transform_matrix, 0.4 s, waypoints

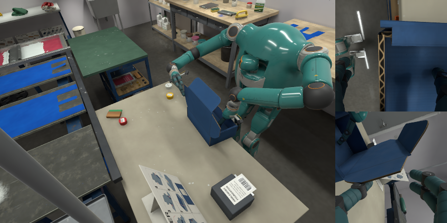R 541 -116 183, 30 95 0, 25 -8 97, 60, tips 0 -39 146, 12 38 146, -12 39 147. L 412 130 9, 6 -5 -100, 99 -15 6, 126, tips 0 77 145, 12 -75 147, -12 -75 146. Base. Camera 979 591 817, -31 -65 -69, -86 50 -9
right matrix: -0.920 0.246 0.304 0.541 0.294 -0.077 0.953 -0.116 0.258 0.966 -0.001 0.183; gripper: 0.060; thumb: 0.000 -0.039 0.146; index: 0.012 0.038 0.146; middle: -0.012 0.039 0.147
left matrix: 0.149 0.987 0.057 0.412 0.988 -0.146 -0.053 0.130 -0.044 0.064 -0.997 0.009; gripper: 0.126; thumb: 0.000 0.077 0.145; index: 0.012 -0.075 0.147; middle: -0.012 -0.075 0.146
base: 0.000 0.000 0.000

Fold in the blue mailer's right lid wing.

right matrix: -0.942 0.149 0.302 0.496 0.298 -0.047 0.953 -0.087 0.157 0.988 0.000 0.186; gripper: 0.061; index: 0.012 0.038 0.147
left matrix: 0.128 0.991 -0.048 0.407 0.991 -0.130 -0.025 0.138 -0.031 -0.045 -0.999 -0.010; gripper: 0.119; thumb: 0.000 0.054 0.152; middle: -0.012 -0.074 0.146
